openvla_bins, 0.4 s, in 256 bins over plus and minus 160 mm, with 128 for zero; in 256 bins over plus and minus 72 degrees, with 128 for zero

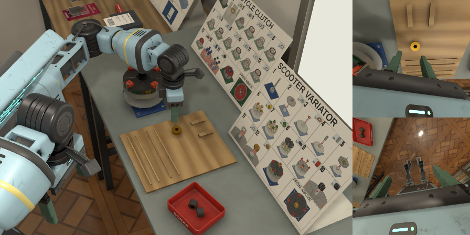R -214 148 907, 0 71 70, -34 66 -67, 110. L -9 -17 1465, 0 71 70, 12 70 -70, 49. Base. Camera 1946, 0 -71 -70

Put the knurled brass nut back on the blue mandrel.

128 128 128 128 128 128 255 132 135 126 128 125 125 113 128 128 128
